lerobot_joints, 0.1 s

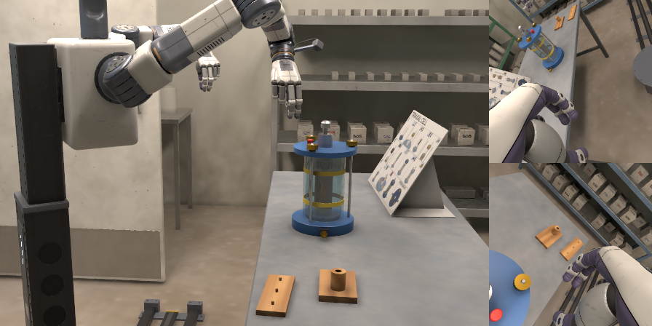R joints 129 29 -128 96 112 -108 163, 502 -249 337, 1 0 -100, -38 -93 0, 40, tips 15 19 124, 24 74 126, 6 74 125, -10 40 65, -22 40 58. L joints 110 53 -114 45 140 -102 -101, 564 456 332, 0 0 -100, 11 99 0, 39, tips 15 -20 125, 23 -73 125, 7 -74 125, -10 -40 66, -21 -39 59. Torso joints 735. Base. Camera -369 -1624 577, 46 86 -23, 88 -47 0
{"right_j1.pos": 128.8, "right_j2.pos": 28.6, "right_j3.pos": -128.0, "right_j4.pos": 95.8, "right_j5.pos": 112.0, "right_j6.pos": -107.8, "right_j7.pos": 162.9, "right_grip.pos": 42, "right_thumb_x.pos": 14.9, "right_thumb_y.pos": 18.9, "right_thumb_z.pos": 124.3, "right_index_x.pos": 24.0, "right_index_y.pos": 74.2, "right_index_z.pos": 125.6, "right_middle_x.pos": 6.2, "right_middle_y.pos": 74.2, "right_middle_z.pos": 125.0, "right_ring_x.pos": -9.5, "right_ring_y.pos": 40.5, "right_ring_z.pos": 64.6, "right_little_x.pos": -21.9, "right_little_y.pos": 40.1, "right_little_z.pos": 57.9, "left_j1.pos": 110.4, "left_j2.pos": 52.6, "left_j3.pos": -114.3, "left_j4.pos": 44.8, "left_j5.pos": 140.3, "left_j6.pos": -102.3, "left_j7.pos": -101.0, "left_grip.pos": 40, "left_thumb_x.pos": 15.3, "left_thumb_y.pos": -19.7, "left_thumb_z.pos": 124.5, "left_index_x.pos": 23.4, "left_index_y.pos": -73.5, "left_index_z.pos": 125.3, "left_middle_x.pos": 6.6, "left_middle_y.pos": -73.6, "left_middle_z.pos": 124.8, "left_ring_x.pos": -9.6, "left_ring_y.pos": -40.0, "left_ring_z.pos": 66.0, "left_little_x.pos": -21.3, "left_little_y.pos": -39.1, "left_little_z.pos": 59.3, "t1.pos": 734.5, "forward.pos": 0.0, "left.pos": 0.0, "turn_left.pos": 0.0}

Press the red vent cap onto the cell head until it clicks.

{"right_j1.pos": 138.2, "right_j2.pos": 32.4, "right_j3.pos": -130.5, "right_j4.pos": 105.1, "right_j5.pos": 117.1, "right_j6.pos": -108.9, "right_j7.pos": 164.7, "right_grip.pos": 42, "right_thumb_x.pos": 15.0, "right_thumb_y.pos": 19.5, "right_thumb_z.pos": 124.6, "right_index_x.pos": 24.0, "right_index_y.pos": 74.3, "right_index_z.pos": 125.6, "right_middle_x.pos": 6.2, "right_middle_y.pos": 74.3, "right_middle_z.pos": 125.0, "right_ring_x.pos": -9.5, "right_ring_y.pos": 40.2, "right_ring_z.pos": 65.6, "right_little_x.pos": -20.9, "right_little_y.pos": 39.1, "right_little_z.pos": 59.9, "left_j1.pos": 110.4, "left_j2.pos": 52.6, "left_j3.pos": -114.3, "left_j4.pos": 44.9, "left_j5.pos": 140.3, "left_j6.pos": -102.2, "left_j7.pos": -101.0, "left_grip.pos": 40, "left_thumb_x.pos": 15.1, "left_thumb_y.pos": -19.8, "left_thumb_z.pos": 124.5, "left_index_x.pos": 23.4, "left_index_y.pos": -73.5, "left_index_z.pos": 125.3, "left_middle_x.pos": 6.6, "left_middle_y.pos": -73.6, "left_middle_z.pos": 124.8, "left_ring_x.pos": -9.7, "left_ring_y.pos": -40.0, "left_ring_z.pos": 65.8, "left_little_x.pos": -21.0, "left_little_y.pos": -38.8, "left_little_z.pos": 58.4, "t1.pos": 734.5, "forward.pos": 0.0, "left.pos": 0.0, "turn_left.pos": 0.0}
